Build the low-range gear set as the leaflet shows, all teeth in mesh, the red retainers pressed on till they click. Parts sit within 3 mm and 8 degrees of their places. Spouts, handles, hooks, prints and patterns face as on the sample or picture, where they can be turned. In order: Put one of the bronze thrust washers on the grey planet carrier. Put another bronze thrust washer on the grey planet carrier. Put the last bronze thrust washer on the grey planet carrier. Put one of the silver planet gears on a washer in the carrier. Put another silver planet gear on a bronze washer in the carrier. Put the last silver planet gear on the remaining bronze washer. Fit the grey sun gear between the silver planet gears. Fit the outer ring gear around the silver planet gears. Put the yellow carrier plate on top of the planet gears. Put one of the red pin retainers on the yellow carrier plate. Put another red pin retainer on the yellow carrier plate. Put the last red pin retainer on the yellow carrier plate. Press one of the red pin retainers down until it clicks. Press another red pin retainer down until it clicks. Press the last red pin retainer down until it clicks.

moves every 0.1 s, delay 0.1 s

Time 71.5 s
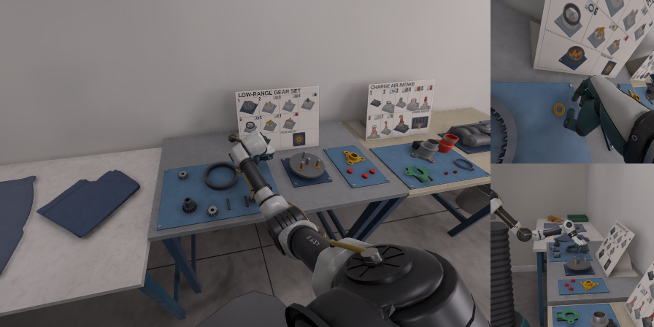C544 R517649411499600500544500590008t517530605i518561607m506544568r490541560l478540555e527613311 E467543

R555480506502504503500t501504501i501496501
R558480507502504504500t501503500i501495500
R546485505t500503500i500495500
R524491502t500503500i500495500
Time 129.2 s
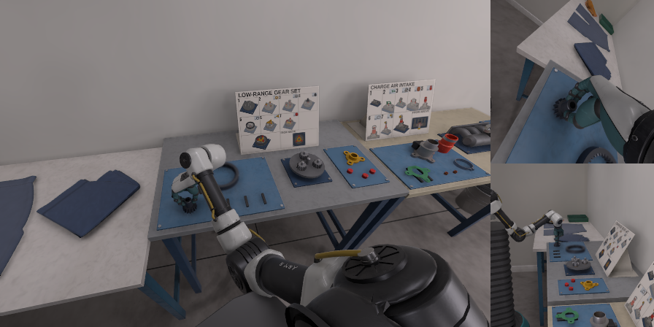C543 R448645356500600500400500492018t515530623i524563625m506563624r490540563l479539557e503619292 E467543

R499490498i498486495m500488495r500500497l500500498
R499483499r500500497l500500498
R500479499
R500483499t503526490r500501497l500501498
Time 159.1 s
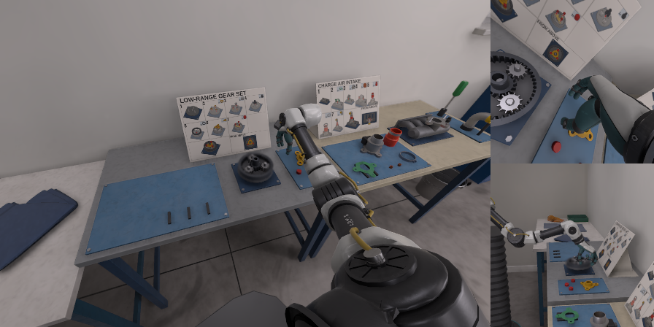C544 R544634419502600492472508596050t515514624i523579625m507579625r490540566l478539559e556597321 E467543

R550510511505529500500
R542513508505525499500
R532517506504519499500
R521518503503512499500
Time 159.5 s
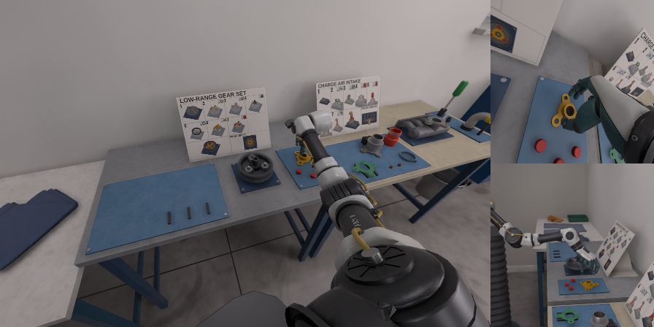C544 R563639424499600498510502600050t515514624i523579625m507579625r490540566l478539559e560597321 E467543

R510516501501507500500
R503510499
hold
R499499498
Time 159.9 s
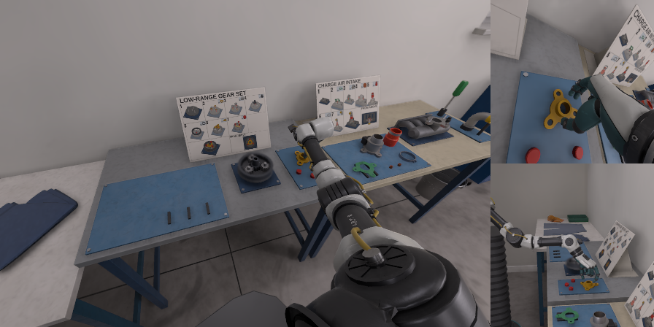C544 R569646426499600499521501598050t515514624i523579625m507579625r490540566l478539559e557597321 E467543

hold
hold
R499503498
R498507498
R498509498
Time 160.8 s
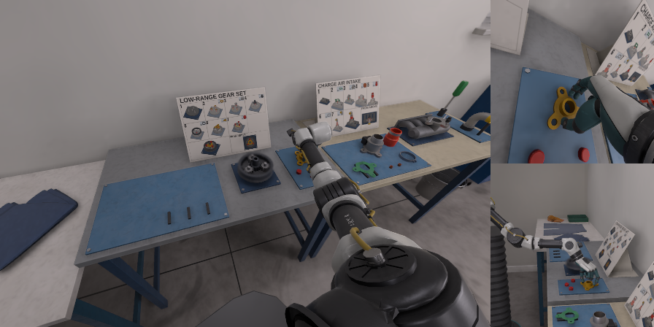C544 R568651426500600500521501598050t515514624i523579625m507579625r490540566l478539559e555597322 E467543

hold
hold
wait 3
R499497497
hold
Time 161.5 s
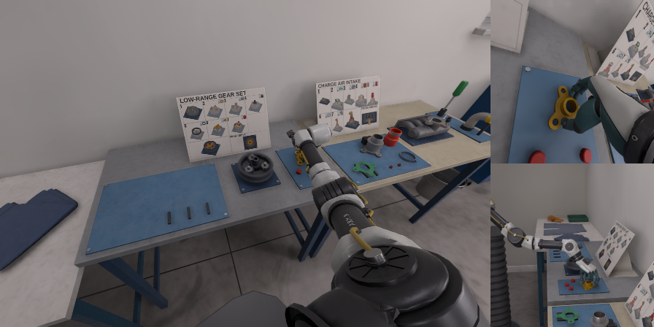C544 R568652426500600500521501598050t515514624i523579625m507579625r490540566l478539559e555597322 E467543

R500498497
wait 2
Rt500506500i500495500m500495500
hold
Rm499500500
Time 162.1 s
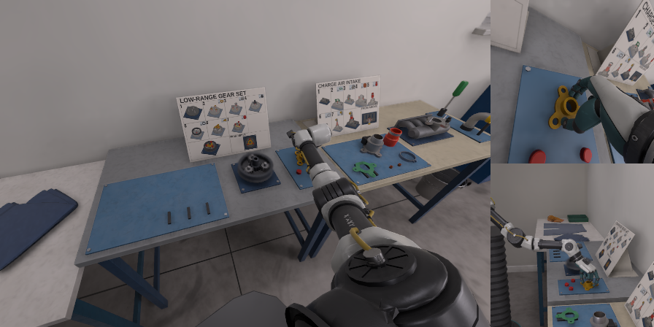C544 R568652426500600500521500598048t515515624i523578625m507578625r490540566l478539559e555598322 E467543

Rt500504500i500496500m500502500
Rt500499500i500496500
Ri500496500m500501500
Ri500496500
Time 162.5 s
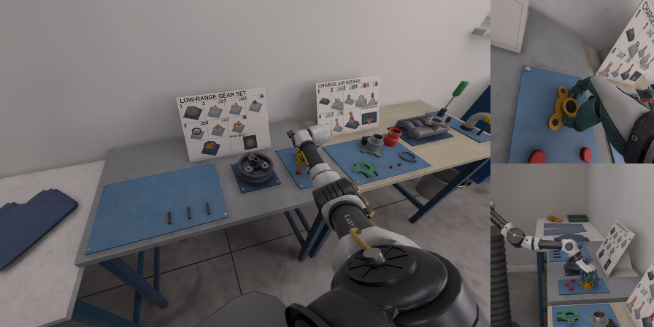C544 R569652426500600500521500598041t515519624i523572625m507578625r490540566l478539559e555598322 E467543

Ri500496500
Ri500496500
Ri500496500
Rt500503500i500499500m500499500
Rt501512499i499496499m500495499r500500498l500501498
Rt501520497i499492498m500491498r500500497l501500497
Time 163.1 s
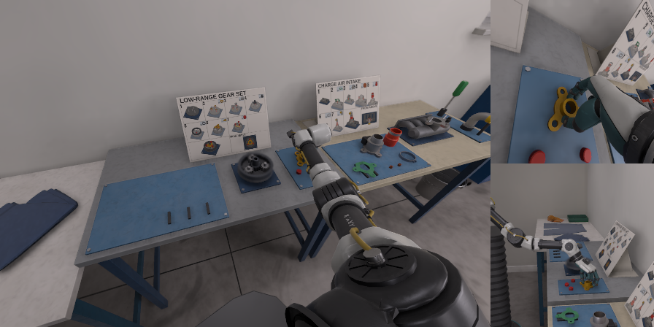C544 R569652426500600500521500598038t515519624i524568625m506577625r490540565l478539559e555598322 E467543

Rt501521495i499490497m500491497r500500497l501501497
R500496498t502520495i499486496m500492498r500500497l501501498
R500492498t503519495i498484496m500494499r500500497l501500498
R499486498r500500497l500500498
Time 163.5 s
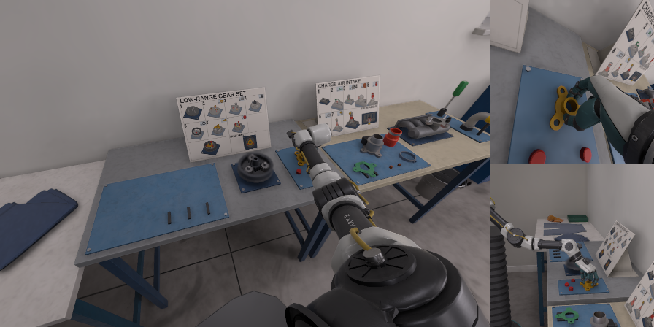C544 R569652426499600500521501598032t514523624i525569625m506571623r490540562l479540556e555598321 E467543

R499479498r500500497l500500498
R499479498
R500486498t504520495r500501497l500501498
hold
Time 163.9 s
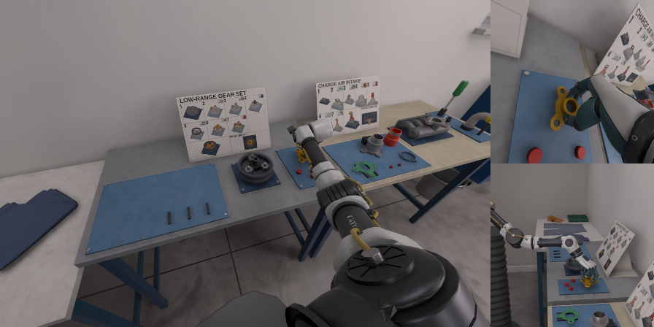C544 R568646425500600500521500598031t514522624i524568626m506570624r490540559l479540553e558597321 E467543

hold
Rr499501499l500501499
R498495497
R493486495501501500500
R485477492501502500500r500502499
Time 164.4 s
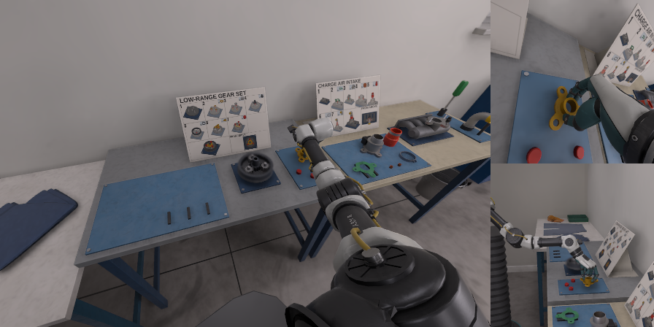C544 R568645425500600500521500598032t515522624i524568626m506570624r490542556l478542551e558598320 E467543

R471471487500504500500
R459471482500505500500
R448474478500506500500
R445476476500506500500
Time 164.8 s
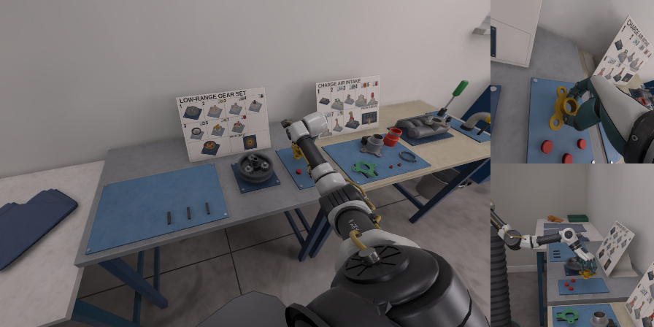C544 R557636421500600500526500596032t515522624i524568626m506570624r490543556l478542551e558602317 E467543

R443477476500507500500
R443477476500507500500
R443478476500507500500
R443478476500507500500
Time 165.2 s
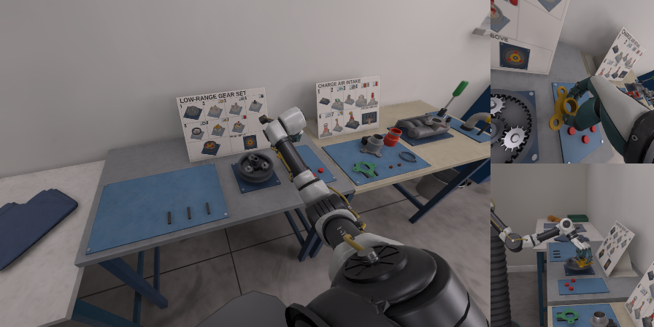C544 R536628412500600501535499594032t515522624i524568626m506570624r490543556l478542551e545609315 E467543

R445481477500507501500
R448486478500506501500
R457497481500505500500
R467506486500504500500
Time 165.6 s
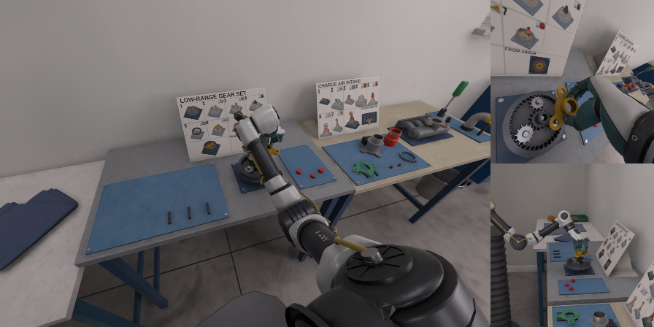C544 R517623404499600501543499590032t515522624i524568626m506570624r490543556l478542551e528612313 E467543

R481511491
R492509496
R499506498
R500503498
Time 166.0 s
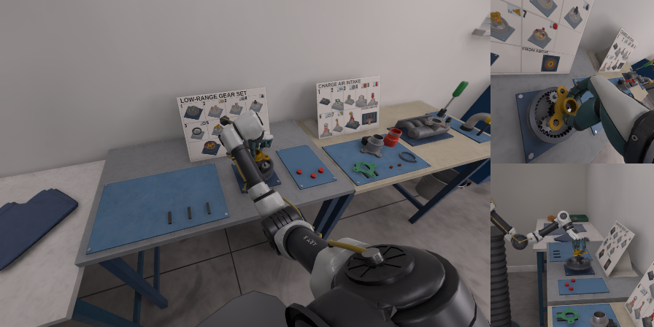C544 R510627402499600501546499589032t515522624i524568626m506570624r490543556l478542551e524613310 E467543

R499501498
hold
R499498499
hold
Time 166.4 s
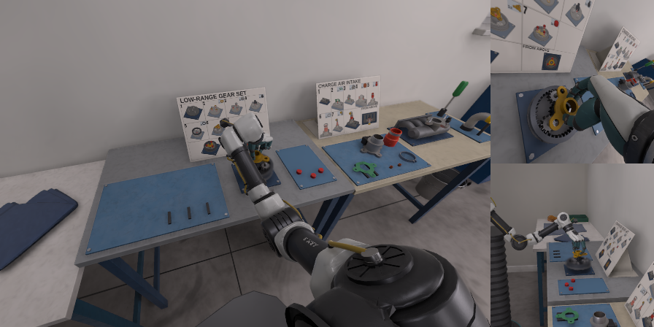C544 R510628402499600501545499589032t515522624i524568626m506570624r490543556l478542551e524614310 E467543

hold
Rt504520495i497484495
hold
R500498499500499500500
R500499499500498500500
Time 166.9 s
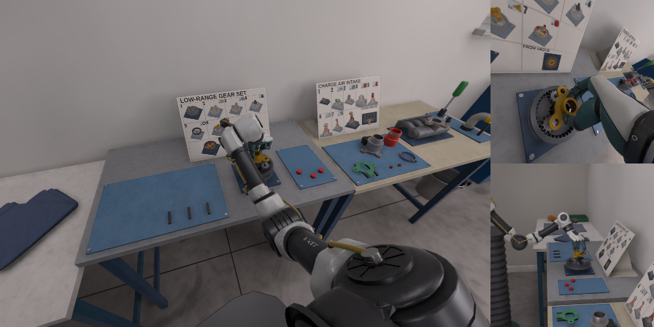C544 R510628402499600501545499589032t516522624i523568626m506570624r490543556l478542551e524614310 E467543

R500500499
R500501498
R500502498
R500503498
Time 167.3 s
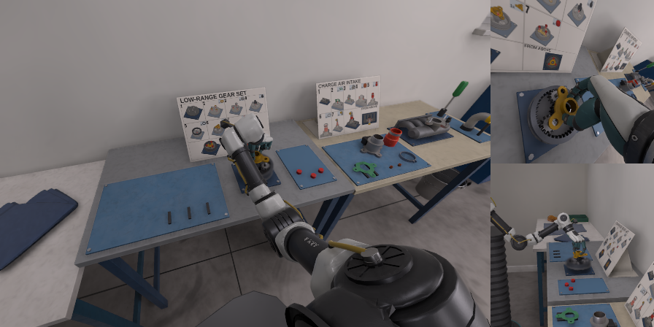C544 R510629402499600501544499590032t516522624i523568626m506570624r490543556l478542551e524614309 E467543

R500505499
R500507499
R500507499
R499505498
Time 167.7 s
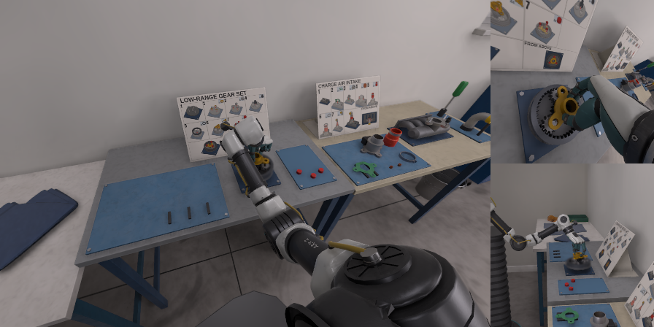C544 R510632402499600501544499590032t516522624i523568626m506570624r490543556l478542551e525615309 E467543

R499503498
R499502498
R500503499
R500505499
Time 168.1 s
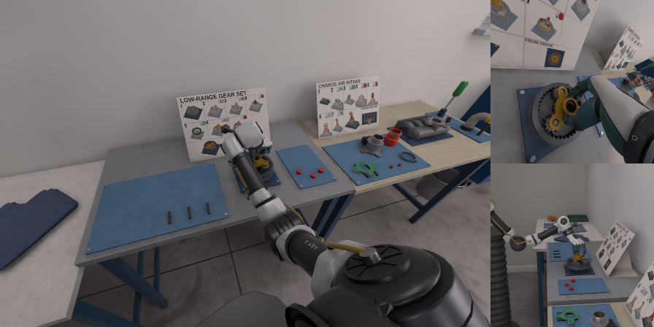C544 R510634402499600501544499590032t515522624i523568626m506570624r490543556l478542551e525615308 E467543

R500505498
R500504498
hold
hold
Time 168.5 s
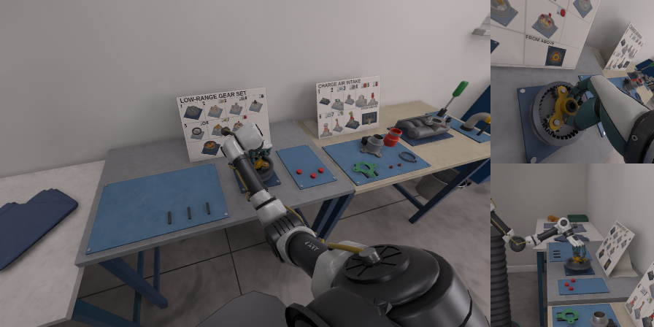C544 R510637402499600501544499590032t515522624i523568626m506570624r490543556l478542551e525616307 E467543

Rt502520495
hold
hold
Rt502510498i499492498m500498499
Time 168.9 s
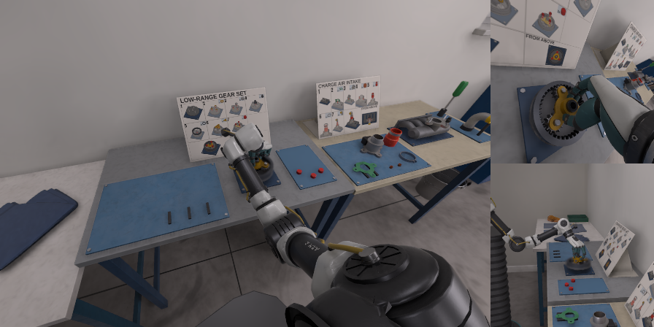C544 R510637402499600501544499590032t515522624i523568626m506570624r490543556l478542551e525616307 E467543

Rt501500500i500500501m500499500
Rt501498500i500502500m500502500
Rt500496500i500504500m500504500
R499497499t500495500i500508499m500506500r500499502l500499501
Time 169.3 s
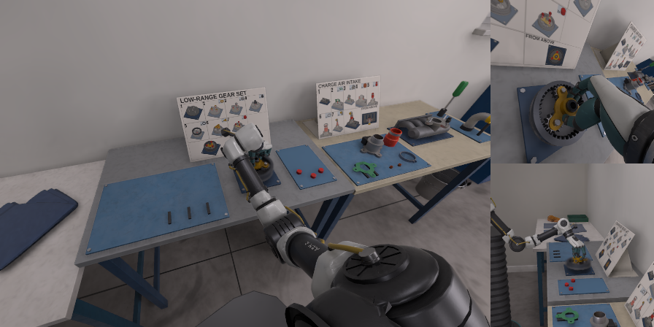C544 R510637402499600501544499590036t515520624i524570626m506571624r490543556l478542551e525616307 E467543

R499496499t500497500m500505501r500496504l500500503
R499492499t500499500i500503499m500502501r500499505l500499504
R500486498r500499503l501497504
R500480499r500501504l501498504
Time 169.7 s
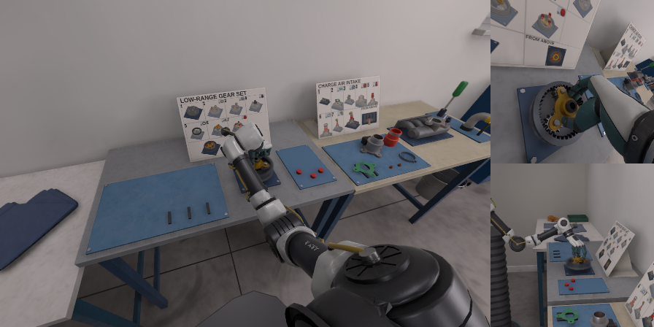C544 R510636402499600501544499590045t515517624i524577625m506577625r490541560l478541555e525615308 E467543

R500479499l501499504
R499484499r500500503l500500502
Rr500500502l500500502
hold
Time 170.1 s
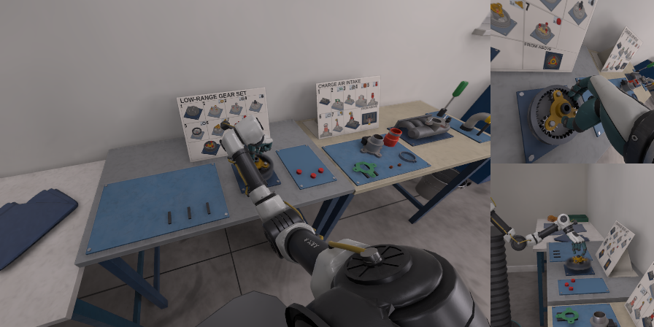C543 R510630402499600501544499590045t515517624i524577625m506576625r490541564l478539559e524614310 E467543

Rr500499501
Rr500499501
hold
hold
R500498499
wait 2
Rt500499500i500501501
Rt500493501i498509502m499491497
Rt500483501i495519501m499475480
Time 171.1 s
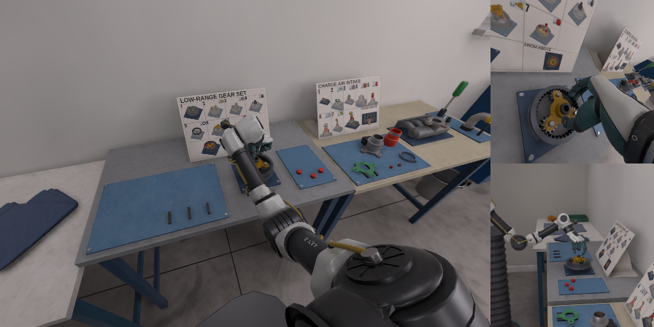C544 R510630402499600501544499590046t515516624i524578626m506576625r490540566l478539560e524614310 E467543

Rt500476499i493523498m500469460
Rt500479498i494518497m500481461
Ri498510498m501494474
Ri498503499
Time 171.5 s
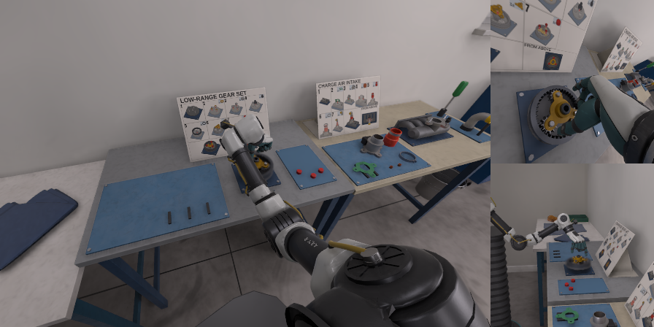C544 R510630402499600501544499590066t515492624i517602625m505544587r490540566l478539560e524614310 E467543

Ri499500500m500499495
hold
hold
hold
R503499499500501500500t500517501i500489501
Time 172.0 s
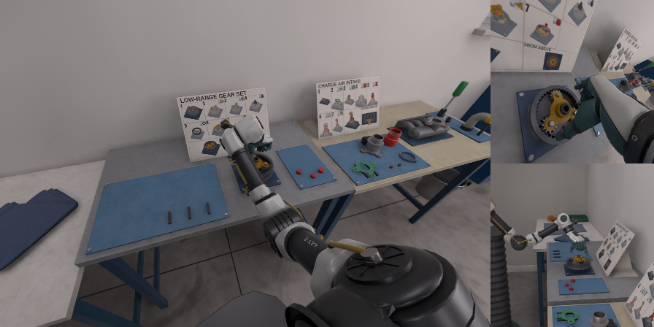C544 R510630402499600501544499590071t515488623i515605624m506543575r490540566l478539560e524614310 E467543

R509499499501503501500
R527499499502510503500t500514500i500486500
R545499499503516505500t500513500i500487500
R558503499504520507500t500515500i500486500
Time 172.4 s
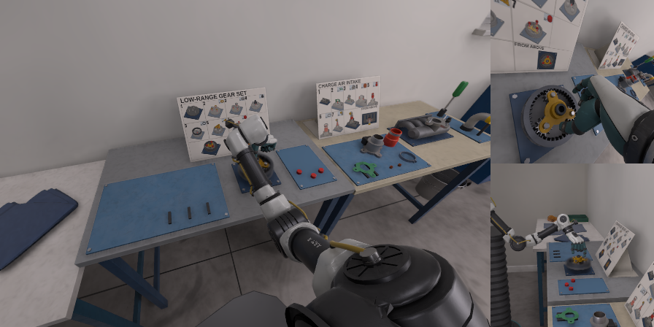C544 R519630402496600503553499585042t515508624i515587625m506543575r490540566l478539560e532614310 E467543

R562507499505522507500t500515500i500487500
R562510499506522507500t500505500
R561511500507522506500t500505500i500494500m500500499r500500499l500500499
R560511499507522505500t500501500r500500501
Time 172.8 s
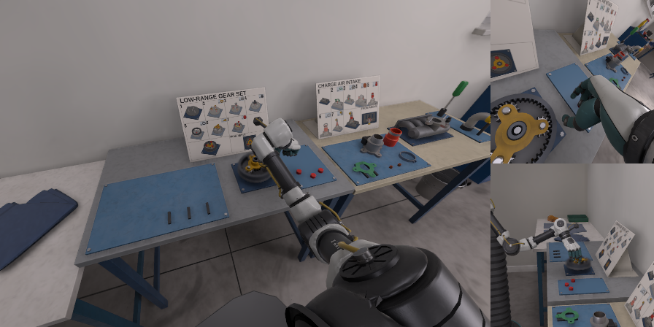C544 R541634403489599513575500566023t515520624i515575625m506543574r490540566l478539560e552614307 E467543

R560511499507522505500t500502500i500496500r500500501l501500500
R560511499507522505500t501508499i501491499r500500499l501500500
R560512499508522504500t500501500i499498500r499500500
R557512499508521503500t501509498i501492498m500501499r500500499l500500499
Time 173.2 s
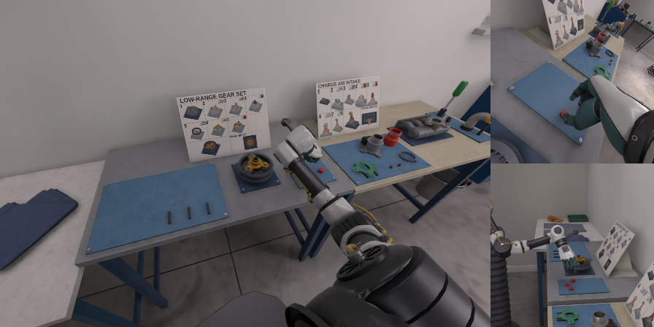C543 R561638404488596523589500546015t515525624i516568625m506543574r490540566l479539559e566610305 E467543

R553513499507520502500t499497501i499503501m500501501r500500501l500500501
R544514499506517502500l500500501
R533515499505513501500
R520514499503508500500t500498500
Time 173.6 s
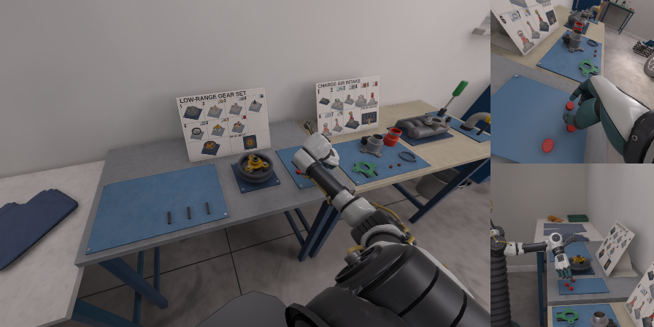C543 R580644404491594534597501523018t515524625i515571626m506544574r490540566l479539560e576605302 E467543

R510513499502504500500
R502508499
hold
hold
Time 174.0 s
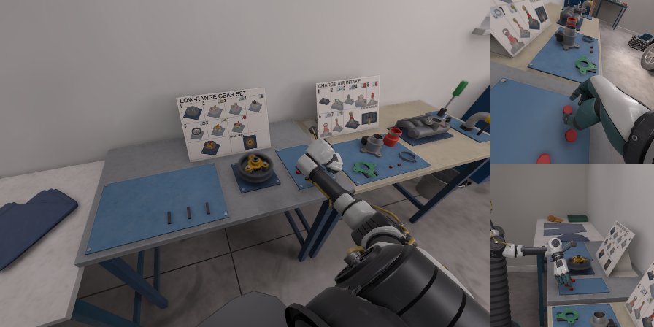C543 R584649404493593537598500518020t515523624i515571626m506544574r490540566l479539560e577606301 E467543

hold
R498502499
R497506499
R497508499
R498507499
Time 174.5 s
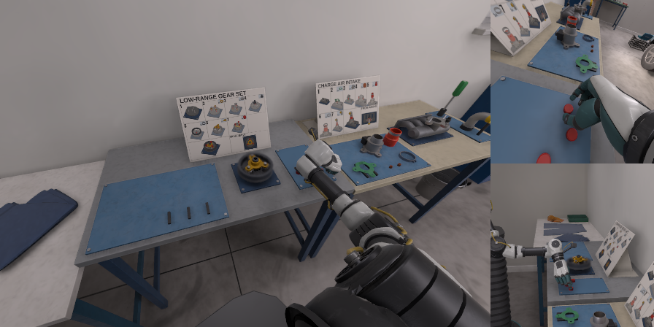C543 R584650404493593537598500518020t515523624i515571626m506544574r490540566l479539560e576607301 E467543

R499506499
R500505499
R500503499
hold
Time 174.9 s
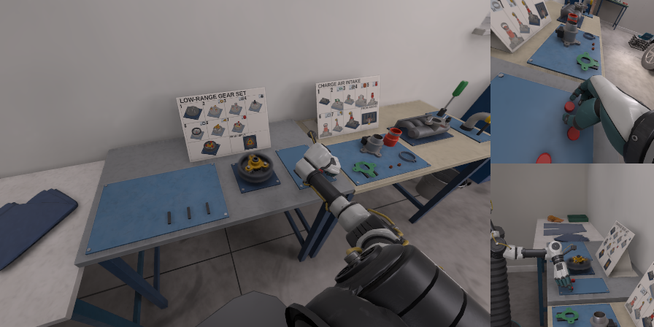C543 R584653405493593537598500518020t515522624i515571626m506544574r490540566l479539560e574608301 E467543

R499500499
hold
Ri500500499
Rt500506500i500493500
Ri500495500
Ri500495500
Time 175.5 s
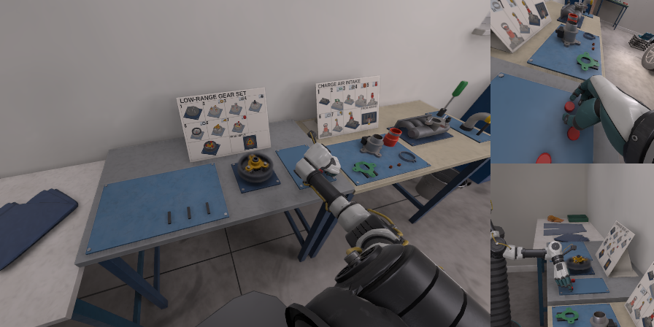C543 R584653405493593537598500518016t515525625i515568626m506544575r490540566l479539560e574608301 E467543

Rt499505500i500494500
Rt499505500i500494500
Rt499505500i500494500
Rt500504499i501495499r500500499
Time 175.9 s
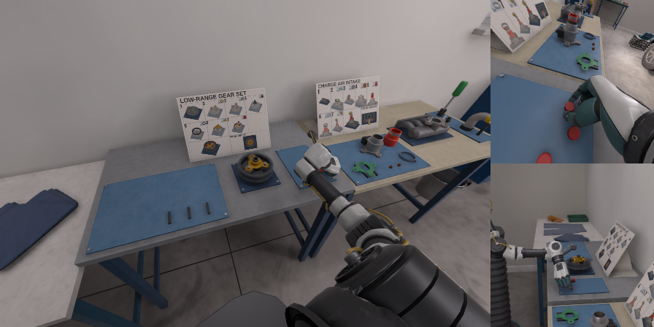C543 R584653405493593537598500518010t516528625i515563626m506544575r490540566l479539560e574608301 E467543

Rt500509497i501491497m500500498r500500498l500500498
Rt501515495i502486495m500500497r500500497l501500497
Rt501517495i502487495m500500497r500500497
R500498499i502487495m500500497r500500497l501501497
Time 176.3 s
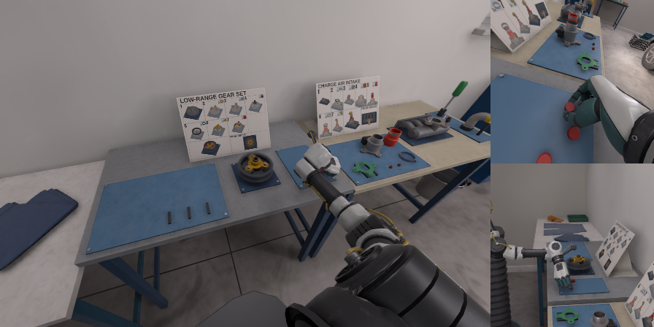C543 R584653405493593537598500518008t516529624i515560625m506544572r490540564l479539558e574608301 E467543

R500494499m500500497r500500497
R500488499m500500497r500500497l500500498
R499481499t500512497i501491497m500500497r500500497l500500498
R499482499t500508498i501494499m500500497l500500498
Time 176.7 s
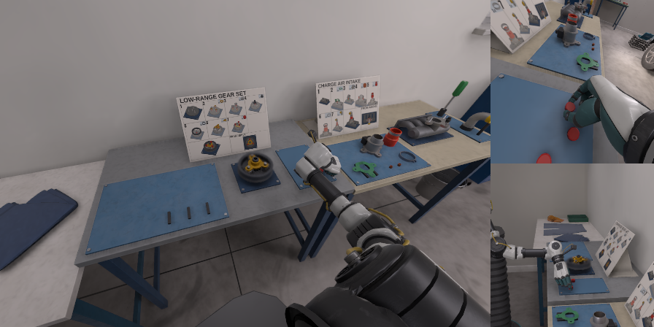C544 R584652404493593537598500518008t516529624i516561625m506544569r490540561l479540555e575607301 E467543

R499488499m500500497r500501498l500501498
Rm500500497
Rr500502499
R499498499
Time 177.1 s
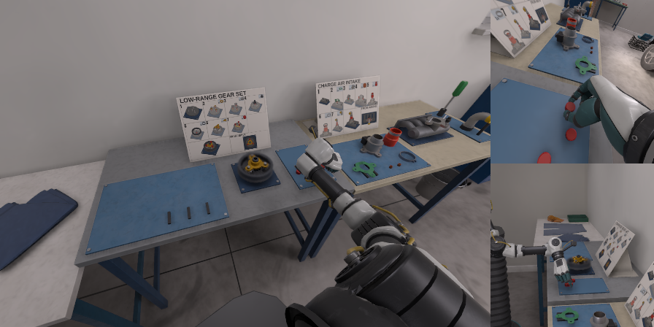C543 R584648405493593537598500518008t515530624i516562626m506545566r490541558l479540553e577606302 E467543

R498497499
R491490500500499500500
R481482501500497500500
R465479503500493500500
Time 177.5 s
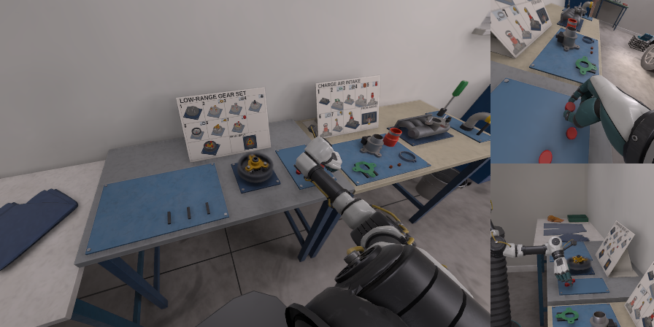C544 R581645405492593537598500519008t515530624i516562626m506545565r490542558l479541552e576606302 E467543

R453481504500491500500
R443483505500489500500
R440484506500488500500
R439485506500488500500
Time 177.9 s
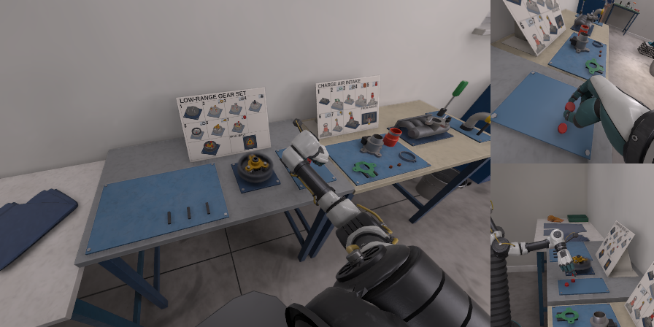C543 R564639406488593536595500530008t515530624i516562626m506545565r490542558l479541552e569609304 E467543

R440486506500488500500
R440487505500488500500
R440486505500488500500
R440486505500488500500
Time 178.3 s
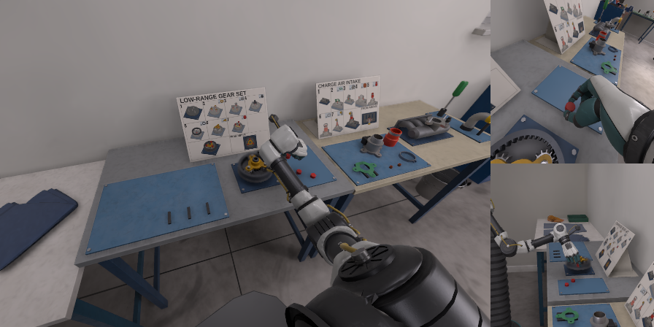C544 R539634409483593533588500547008t515530624i516562626m506545565r490542558l479541552e548615307 E467543

R441486506501488500500
R442489505501488500500
R446492505500489500500
R454498504500491500500
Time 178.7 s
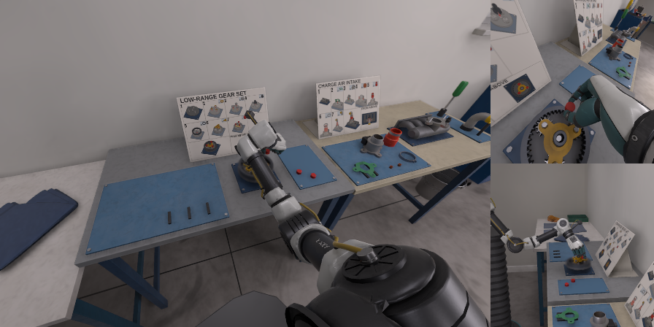C544 R517631411478593530580500559008t515530624i516562626m506545565r490542558l479541552e531615309 E467543

R465504503500493500500t501507499m500500501
R479508501
R490508499
R497505499
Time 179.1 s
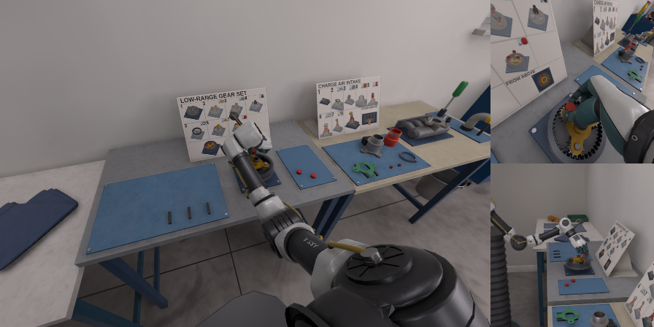C544 R508633412476593528577500564009t516529625i516562626m506544565r490542558l479541552e524614309 E467543

R499503498501500501500
R500501499
hold
R500499499
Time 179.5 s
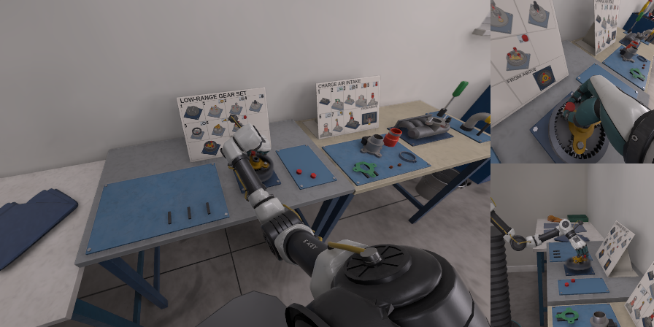C544 R507635412476593529577500564009t516529625i516562626m506544565r490542558l479541552e524615309 E467543

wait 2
R501499498
R501500498
R501501498
R500501498
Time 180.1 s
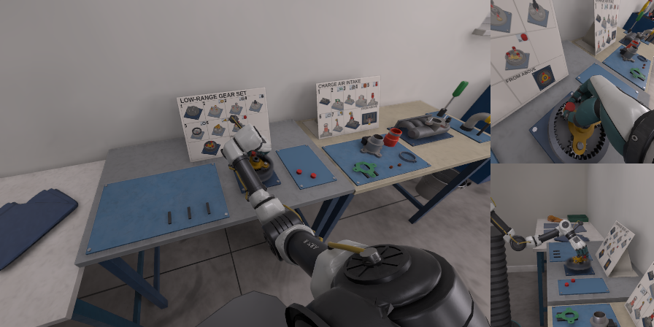C544 R508635412476593529577500564009t516529625i516562626m506544565r490542558l479541552e524615308 E467543

R500502498
R500503499
R500504499
R500506499t500509497i501491497m500500499
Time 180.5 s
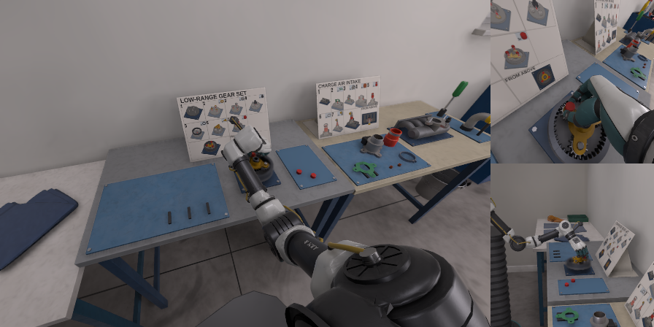C543 R508636412475592529577500564008t517529625i516561626m506544565r490542558l479541552e524615308 E467543

Rt500510497i501490497r499501499l500501499
Rt500512497i502489497m500500498
Rt499511497i501491497r500501498
Rt500513497i502490497
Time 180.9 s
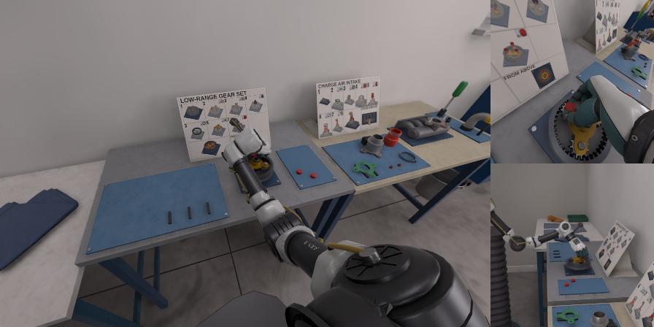C543 R508638412475593529577500564008t517529625i516560625m506545564r490543557l478542552e524616308 E467543

Rt500514496i502489496
Rt500507498i501494498
R499498499t500499500i499500500r500500501
Rt500498500i499502500
